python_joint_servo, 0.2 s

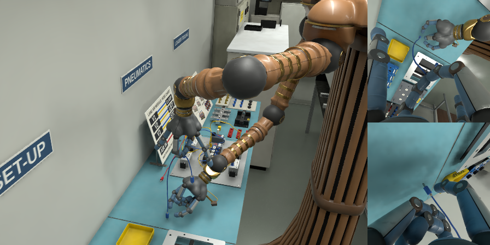R joints -10 13 -51 70 -13 -30 30, 580 298 50, 57 54 -62, 45 43 78, 0, tips 0 31 136, 30 0 179, 0 -22 88, -30 0 179. L joints 65 95 -113 123 -99 68 -45, 537 328 358, -1 0 -100, -24 -97 0, 0, tips 0 7 163, 123 0 175, 0 -8 162, -115 0 177. Torso joints 656. Base. Camera 252 1447 1071, 22 -87 -44, -97 -26 2
right.servo_j([-0.175, 0.229, -0.887, 1.214, -0.230, -0.516, 0.517])
right.gripper.move(0.000)
right.move_thumb(0.000, 0.031, 0.136)
right.move_index(0.030, 0.000, 0.179)
right.move_middle(0.000, -0.022, 0.088)
right.move_ring(-0.030, 0.000, 0.179)
left.servo_j([1.130, 1.657, -1.980, 2.153, -1.730, 1.189, -0.778])
left.gripper.move(0.000)
left.move_thumb(0.000, 0.007, 0.163)
left.move_index(0.123, 0.000, 0.175)
left.move_middle(0.000, -0.008, 0.162)
left.move_ring(-0.115, 0.000, 0.177)
torso.move(0.656)
base.move(0.000, 0.000, 0.000)

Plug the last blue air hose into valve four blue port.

right.servo_j([-0.228, 0.285, -0.874, 1.131, -0.233, -0.482, 0.575])
right.move_thumb(0.000, 0.041, 0.109)
right.move_middle(0.000, -0.021, 0.100)
right.move_ring(-0.029, 0.000, 0.179)
left.move_thumb(0.000, -0.012, 0.144)
left.move_index(0.129, 0.000, 0.171)
left.move_middle(0.000, 0.020, 0.133)
